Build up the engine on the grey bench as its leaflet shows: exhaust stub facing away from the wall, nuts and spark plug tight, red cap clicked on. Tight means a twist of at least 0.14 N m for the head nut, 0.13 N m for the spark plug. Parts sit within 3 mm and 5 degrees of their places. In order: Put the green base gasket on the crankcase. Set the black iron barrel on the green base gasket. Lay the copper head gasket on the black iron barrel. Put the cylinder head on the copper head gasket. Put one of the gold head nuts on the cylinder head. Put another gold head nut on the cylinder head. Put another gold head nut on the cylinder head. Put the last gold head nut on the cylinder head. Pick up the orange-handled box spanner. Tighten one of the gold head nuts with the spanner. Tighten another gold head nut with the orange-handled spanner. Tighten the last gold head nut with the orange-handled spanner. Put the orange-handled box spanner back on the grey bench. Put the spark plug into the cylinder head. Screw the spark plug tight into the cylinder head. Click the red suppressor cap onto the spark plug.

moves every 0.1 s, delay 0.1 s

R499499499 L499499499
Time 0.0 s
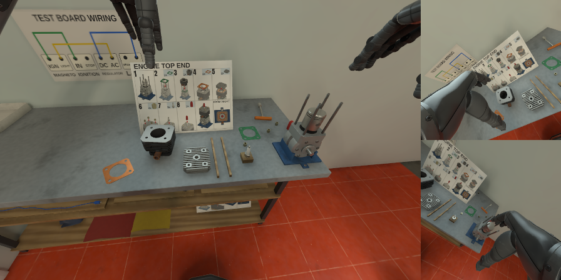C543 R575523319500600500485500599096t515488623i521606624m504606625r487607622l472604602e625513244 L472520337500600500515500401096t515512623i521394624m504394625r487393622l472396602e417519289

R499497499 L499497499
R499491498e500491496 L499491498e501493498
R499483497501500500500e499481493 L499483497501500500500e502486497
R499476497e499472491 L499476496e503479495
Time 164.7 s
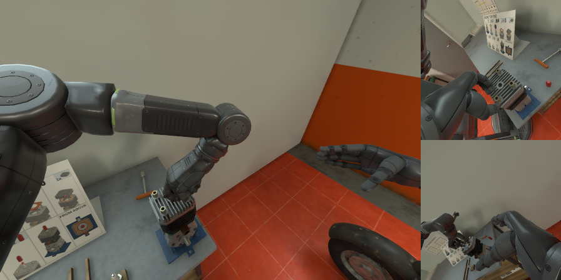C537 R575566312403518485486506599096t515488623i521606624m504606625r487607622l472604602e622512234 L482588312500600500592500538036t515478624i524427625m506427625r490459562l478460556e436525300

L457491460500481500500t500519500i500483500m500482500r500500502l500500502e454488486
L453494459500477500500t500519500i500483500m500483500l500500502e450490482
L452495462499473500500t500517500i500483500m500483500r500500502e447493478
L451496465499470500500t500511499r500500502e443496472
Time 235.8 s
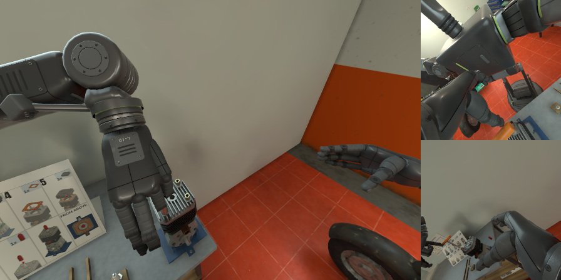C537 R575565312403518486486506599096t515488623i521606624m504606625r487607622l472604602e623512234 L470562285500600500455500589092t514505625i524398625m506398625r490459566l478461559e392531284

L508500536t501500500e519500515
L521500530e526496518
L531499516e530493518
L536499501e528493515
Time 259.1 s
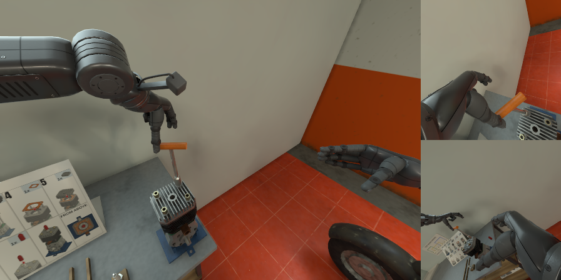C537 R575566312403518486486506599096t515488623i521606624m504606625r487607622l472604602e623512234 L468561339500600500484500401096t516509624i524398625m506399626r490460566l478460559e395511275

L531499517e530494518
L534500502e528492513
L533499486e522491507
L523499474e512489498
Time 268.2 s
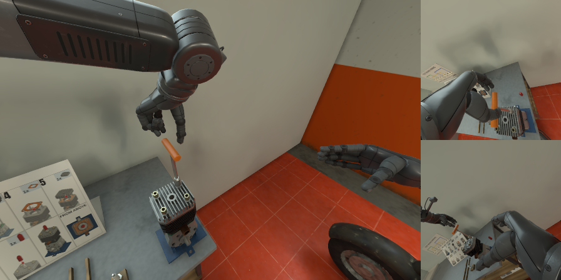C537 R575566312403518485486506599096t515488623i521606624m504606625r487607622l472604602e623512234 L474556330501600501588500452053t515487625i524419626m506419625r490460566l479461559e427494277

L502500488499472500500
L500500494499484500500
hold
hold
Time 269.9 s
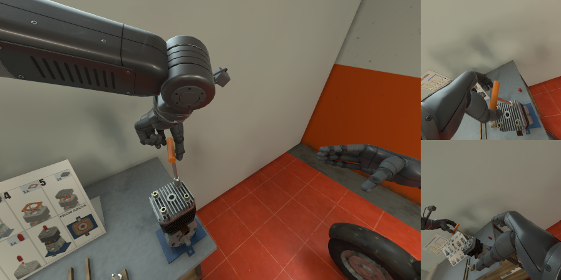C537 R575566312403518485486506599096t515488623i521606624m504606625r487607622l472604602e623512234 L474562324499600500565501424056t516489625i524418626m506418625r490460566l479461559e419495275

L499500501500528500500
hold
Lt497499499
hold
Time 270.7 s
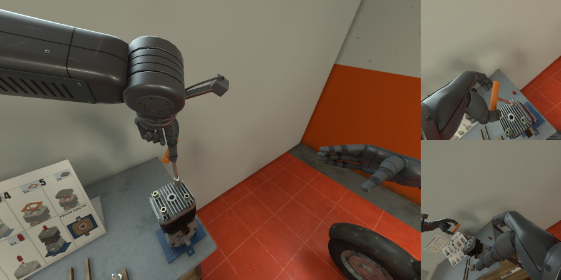C537 R575566312403518485486506599096t515488623i521606624m504606625r487607622l472604602e623512234 L474562324499600500545501411056t514489624i523417625m506418625r490460566l479461559e412497274

Lt499500501
hold
Lt500499501i501501501
hold
hold
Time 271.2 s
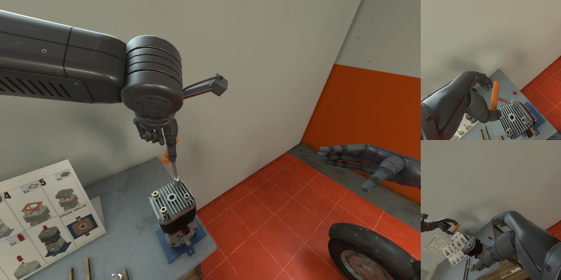C537 R575566312403518485486506599096t515488623i521606624m504606625r487607622l472604602e623512234 L473562324499600500545501411057t515489625i524418625m506418625r490460566l479461559e412497274

L498500501500518500500e483506496
L498500502500533500500t499499499
L497500501500529500500t500496500i499503500m500503500r500500499
Lt500489499i499507499m500506499r500500497l500499498
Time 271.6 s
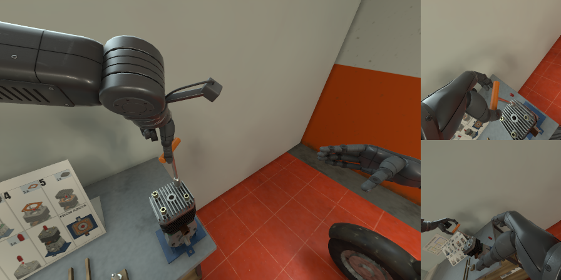C537 R575566312403518485486506599096t515488623i521606624m504606625r487607622l472604602e623512234 L473562325499600500517501401056t516489625i524418626m506418625r490460566l479461559e403502273

Lt500484498i499508499m500508499l501500497
Lt498488498i500505499m500504499r500500497l501499497
Lt498493499i500507500m500503500r500500497l501499497
L498499501500501499500t497499500i501505500r500500497
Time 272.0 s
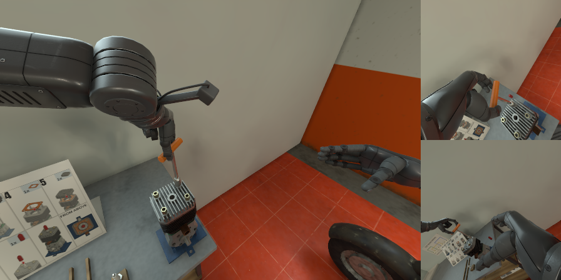C537 R575566312403518486486506599096t515488623i521606624m504606625r487607622l472604602e623512234 L473562325499600500515501401043t518481624i523421625m506425624r490460563l479460556e403502273

L497499501500503499500t496501500i501504500m500499501r500500497l500500498
L498500501499515500500t496501500r500499498l500500499
L499500501499526500500t496501500i501502500r499499500e479515496
L499500501500523500500m500499500r499499502l500500501
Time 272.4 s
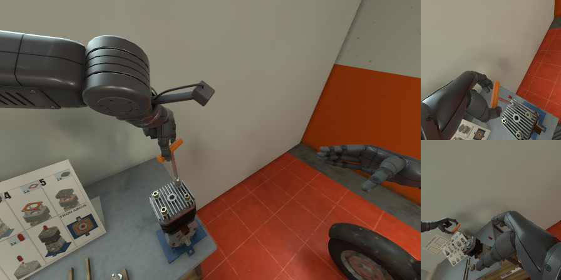C537 R575566312403518485486506599096t515488623i521606624m504606625r487607622l472604602e623512234 L473562325499600500504500400046t518484624i523422625m506424625r490459560l479460554e401503272

Lm500499500l500500502
L499500499500503500500t496502500i501496500m500494500r500500502l500501502
Lt495503500r500500502l500501502
hold
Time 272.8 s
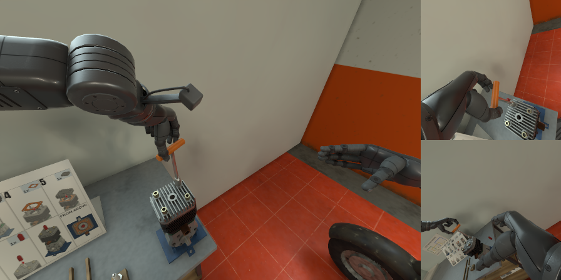C537 R575565312403518486486506599096t515488623i521606624m504606625r487607622l472604602e623512234 L473562325499600500489500401052t519486625i523419625m506419625r490459562l478461556e397506271

L499499501500507499500r500500502l501500501
L499499501500519500500l501500501
L499499501500522500500
hold
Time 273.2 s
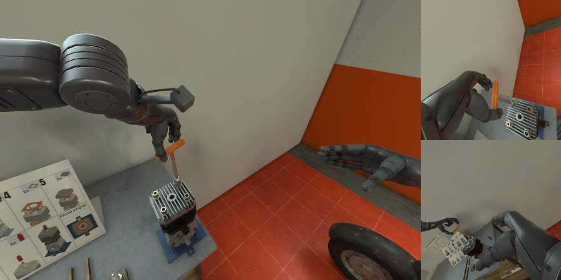C537 R575565312403518485486506599096t515488623i521606624m504606625r487607622l472604602e623512234 L473562325499600500475500403055t520488625i522418625m506418625r490459564l479461558e394508271

L499499500500505499500
hold
hold
hold
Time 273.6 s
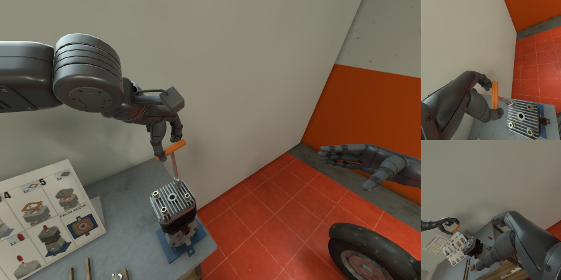C537 R575565312403518486486506599096t515488623i521606624m504606625r487607622l472604602e623512234 L473562325500600500469500405055t521488625i522418625m506418625r490459564l479461558e392511271

hold
L499500500500511500500l500500501
L500500500500519500500
L499499500500517500500
hold
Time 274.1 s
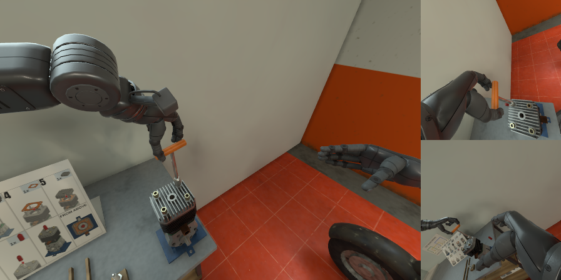C537 R575565312403518485486506599096t515488623i521606624m504606625r487607622l472604602e623512234 L473562325499600500456500410056t521488625i521418625m506418625r490459564l479461559e389514271

hold
Lt492499500
Lt492498500i503501500m500501500l500500499
L500500499500498500500t492500500i502499500m500499500
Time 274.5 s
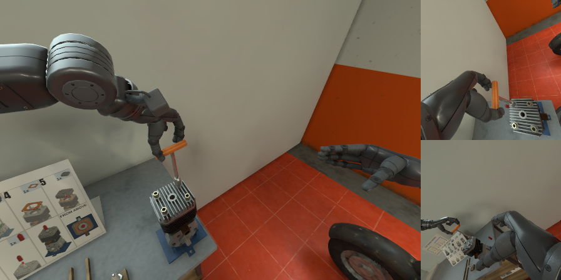C537 R575565312403518485486506599096t515488623i521606624m504606625r487607622l472604602e623512234 L473562325499600500453500412056t523488625i521417625m506418625r490459564l479461559e389515271

L499500499500492500500t492509501i502491502m500490501r500500501l501500500e505491498
L499499499500486500500t492519500i502486501m500481501l501500501
L499499499500483500500t495519499i502485500m500480500r500500502
L499500500500485500500t498514497i501488498l500500501
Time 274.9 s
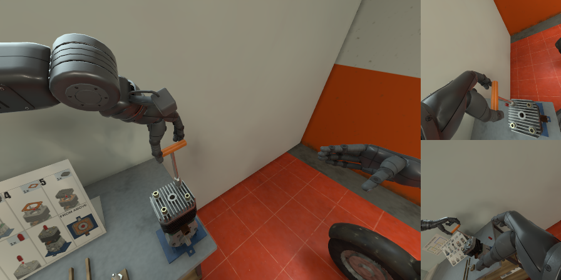C537 R575565312403518485486506599096t515488623i521606624m504606625r487607622l472604602e623512234 L473562325499600500463500407074t517497626i523408627m506408626r490459565l479461559e391512271

Lt500506498m500495499
Lt500502499
hold
hold
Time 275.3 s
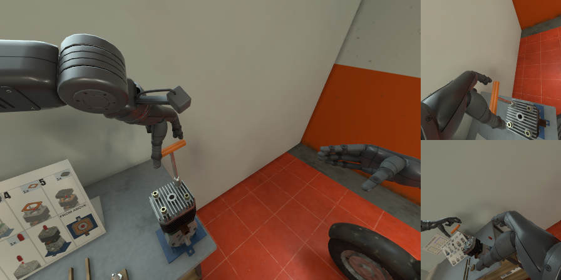C537 R575565312403518485486506599096t515488623i521606624m504606625r487607622l472604602e623512234 L473562325499600500475500403096t515510623i523398626m506396625r490459566l479461560e393509271

hold
hold
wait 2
L500500500
hold
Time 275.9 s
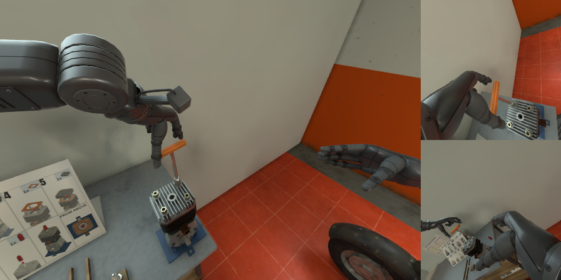C537 R575565312403518486486506599096t515488623i521606624m504606625r487607622l472604602e623512234 L473562325499600500475500403096t515510623i523398626m506396625r490459566l479461560e394509271

hold
hold
L499499500500506499500
L499499500500514499500
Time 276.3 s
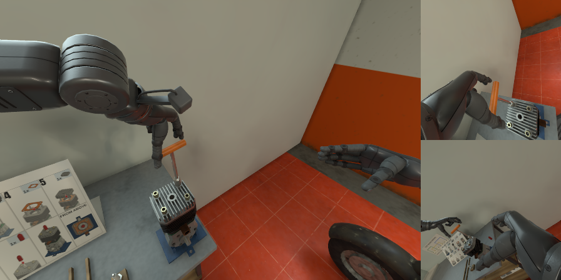C537 R575565312403518485486506599096t515488623i521606624m504606625r487607622l472604602e623512234 L474562325499600500473500404096t515510623i523398626m506396625r490459566l479461560e393510272

L498499501500524499500
L498499501500530499500e485520501
L499499502500528499500
L499498502500522499500
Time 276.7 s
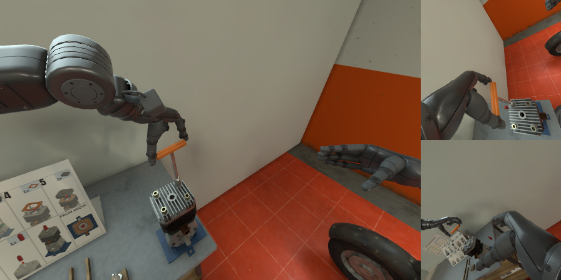C537 R575565312403518485486506599096t515488623i521606624m504606625r487607622l472604602e623512234 L474562325500600500445500417096t515510623i523398626m506396625r490459566l479461560e389516272

L500499501500512500500
L499499500500505500500
hold
hold
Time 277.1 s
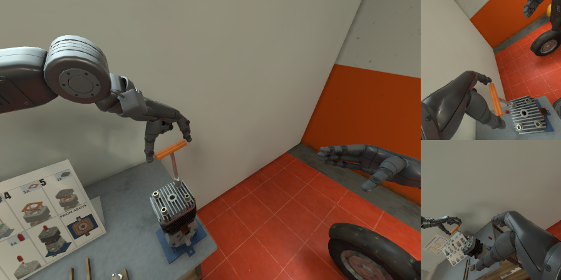C537 R575566312403518486486506599096t515488623i521606624m504606625r487607622l472604602e623512234 L474562326500600500433500426096t515510623i523398626m506396625r490459566l479461560e387519273

hold
hold
Lt500493501i500501500m500503500
Lt500487501i500506500m500508500
Lt500485501i500509500m500512500
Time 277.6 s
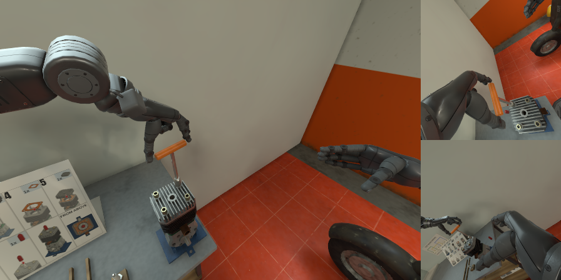C537 R575566312403518485486506599096t515488623i521606624m504606625r487607622l472604602e623512234 L474562326500600500433500426096t515509624i523399626m506397625r490459566l479461560e387520273

Lt500488500m500512500
Lt500498500i500497499m500502500
Lt500489501i500502501m500501500r500500498l500500499
Lt501480500i500509502m500504500r500500497l501500497
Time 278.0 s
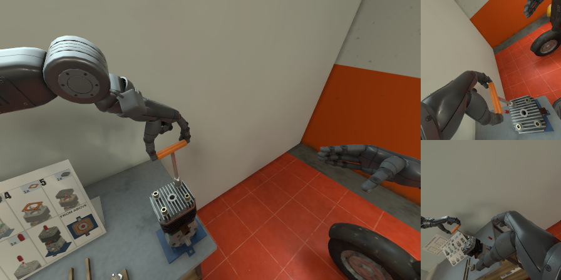C537 R575566312403518485486506599096t515488623i521606624m504606625r487607622l472604602e623512234 L474562326500600500433500426078t515499624i523403625m506409625r490459566l479461560e387520273

Lt501473499i499515502m500510499
Lt501476498r500500497l501499497
L499499500t501473497i499520501m500508499r500500497l501500497
L498498499t501473497i499521501m500504500l500500498
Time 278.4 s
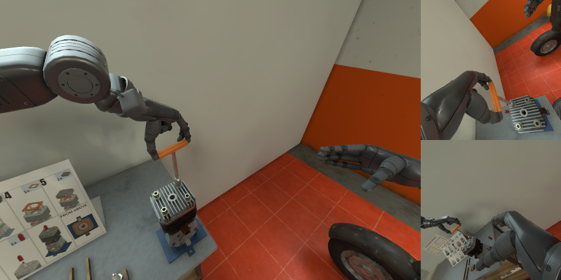C537 R575566312403518486486506599096t515488623i521606624m504606625r487607622l472604602e623512234 L474562326500600500433500426071t515495625i524401625m506416625r490459563l479461557e387519273

L498493499t501473497i499522501m500502500r500500497l500500498
L498487500m500499500l500500498
L499482501
L499482500t502475497i498521501m500502499r500499497l500499498
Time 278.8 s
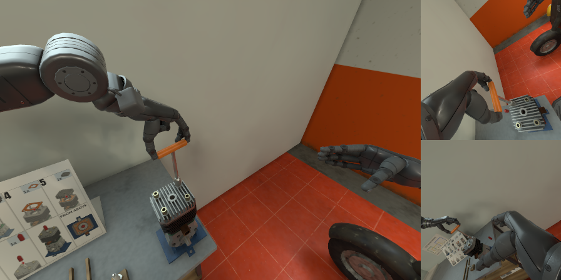C537 R575566312403518485486506599096t515488623i521606624m504606625r487607622l472604602e623512234 L474560325500600500433500426069t515494625i524401625m506419624r490460560l479460554e387519272

L499489499
hold
Lt504476498i498523502m500501501r500499499l500499499
L498499500
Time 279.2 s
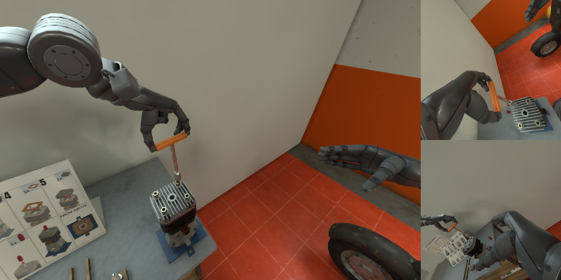C537 R575566312403518485486506599096t515488623i521606624m504606625r487607622l472604602e623512234 L474556325500600500433500426067t514493624i524400625m506421624r490459557l478460552e387518272

Lt504476498i497522502r499499499l500499499
L493497504502501501500t504478498m500499500r499499499
L484493512505503504500t504477498i497523502m500500499
L473492521507505507500e495502495
